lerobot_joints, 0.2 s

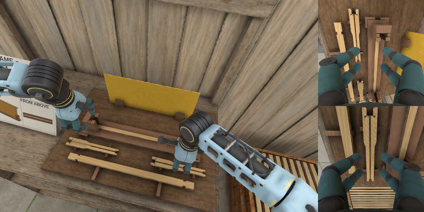R joints 110 48 -112 110 100 -79 51, 451 -186 104, 0 0 -100, 99 12 0, 35, tips 19 -25 131, 19 25 131, -19 25 131, -19 -25 131. L joints 123 50 -106 121 -80 84 74, 435 166 201, 22 3 -98, 97 11 22, 40, tips 19 28 131, 19 -28 131, -19 -28 131, -19 28 131. Torso joints 672. Base. Camera 205 -141 679, 61 14 -78, 31 -95 7
{"right_j1.pos": 109.8, "right_j2.pos": 48.4, "right_j3.pos": -112.2, "right_j4.pos": 109.5, "right_j5.pos": 99.8, "right_j6.pos": -78.9, "right_j7.pos": 51.0, "right_grip.pos": 31, "right_thumb_x.pos": 18.6, "right_thumb_y.pos": -25.5, "right_thumb_z.pos": 131.0, "right_index_x.pos": 18.6, "right_index_y.pos": 25.3, "right_index_z.pos": 131.2, "right_middle_x.pos": -18.6, "right_middle_y.pos": 25.3, "right_middle_z.pos": 131.2, "right_ring_x.pos": -18.6, "right_ring_y.pos": -25.3, "right_ring_z.pos": 131.3, "left_j1.pos": 122.6, "left_j2.pos": 50.2, "left_j3.pos": -106.5, "left_j4.pos": 120.7, "left_j5.pos": -80.4, "left_j6.pos": 84.3, "left_j7.pos": 74.4, "left_grip.pos": 36, "left_thumb_x.pos": 18.6, "left_thumb_y.pos": 28.3, "left_thumb_z.pos": 130.9, "left_index_x.pos": 18.6, "left_index_y.pos": -27.9, "left_index_z.pos": 131.0, "left_middle_x.pos": -18.6, "left_middle_y.pos": -27.8, "left_middle_z.pos": 131.1, "left_ring_x.pos": -18.6, "left_ring_y.pos": 27.6, "left_ring_z.pos": 131.1, "t1.pos": 672.0, "forward.pos": 0.0, "left.pos": 0.0, "turn_left.pos": 0.0}

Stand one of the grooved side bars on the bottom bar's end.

{"right_j1.pos": 110.7, "right_j2.pos": 53.3, "right_j3.pos": -113.0, "right_j4.pos": 112.5, "right_j5.pos": 99.0, "right_j6.pos": -79.7, "right_j7.pos": 52.3, "right_grip.pos": 31, "right_thumb_x.pos": 18.6, "right_thumb_y.pos": -24.9, "right_thumb_z.pos": 130.9, "right_index_x.pos": 18.6, "right_index_y.pos": 25.4, "right_index_z.pos": 131.5, "right_middle_x.pos": -18.6, "right_middle_y.pos": 25.4, "right_middle_z.pos": 131.5, "right_ring_x.pos": -18.6, "right_ring_y.pos": -25.4, "right_ring_z.pos": 131.6, "left_j1.pos": 121.4, "left_j2.pos": 46.3, "left_j3.pos": -105.6, "left_j4.pos": 118.2, "left_j5.pos": -80.2, "left_j6.pos": 82.9, "left_j7.pos": 73.0, "left_grip.pos": 36, "left_thumb_x.pos": 18.6, "left_thumb_y.pos": 28.4, "left_thumb_z.pos": 130.9, "left_index_x.pos": 18.6, "left_index_y.pos": -28.1, "left_index_z.pos": 131.0, "left_middle_x.pos": -18.6, "left_middle_y.pos": -28.0, "left_middle_z.pos": 131.1, "left_ring_x.pos": -18.6, "left_ring_y.pos": 27.6, "left_ring_z.pos": 131.1, "t1.pos": 672.1, "forward.pos": 0.2, "left.pos": -0.1, "turn_left.pos": 1.7}
